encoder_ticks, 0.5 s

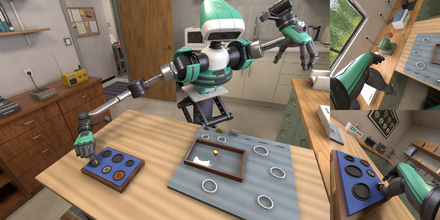R joints 148 118 -124 45 142 -61 -89, 306 -789 54, 58 -3 -81, 81 -3 58, 6, tips 15 32 124, 16 61 126, 7 43 74, -10 40 65, -22 40 59. L joints 124 27 -73 98 79 -102 68, 493 27 363, 0 0 -100, -100 0 0, 96, tips 15 12 123, 21 -106 124, 4 -106 125, -13 -107 122, -28 -104 102. Torso joints 197. Base. Camera 905 -671 564, -81 31 -49, 39 92 -8
3734,3395,640,2566,3666,1349,1032,6,15,32,124,16,61,126,7,43,74,-10,40,65,-22,40,59,3459,2360,1215,3168,2952,888,2825,96,15,12,123,21,-106,124,4,-106,125,-13,-107,122,-28,-104,102,197,0,0,2048

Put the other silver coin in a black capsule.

3684,3407,695,2605,3653,1346,1060,6,15,32,125,16,61,126,7,44,74,-10,40,65,-21,40,59,3459,2360,1215,3168,2952,888,2825,96,15,12,123,21,-106,124,4,-106,125,-13,-107,122,-28,-104,102,197,0,0,2048
